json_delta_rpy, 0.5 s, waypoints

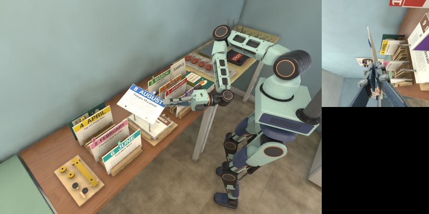R 499 249 170, 87 49 0, 15 -26 -95, 3. Base. Camera 317 851 744, 24 -68 -69, -94 -35 2

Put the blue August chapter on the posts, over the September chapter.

{"arm": {"position": {"x": -20.4, "y": -18.0, "z": -70.5}, "rotation": {"roll": 14.4, "pitch": 7.9, "yaw": -10.6}, "grip": 0.00}, "base": {"forward": -0.1, "left": 0.0, "turn_left": 0.0}}
